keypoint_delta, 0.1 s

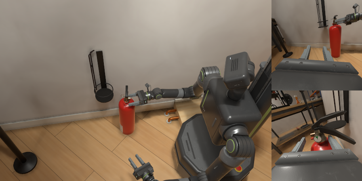R -29 1305 1012, -96 7 -26, -23 24 94, 80. L 7 1366 616, -58 0 82, 79 26 56, 42. Camera 1697, 1 76 65, 100 -1 0

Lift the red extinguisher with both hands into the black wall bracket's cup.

R482502496501500499501500499 L500500500
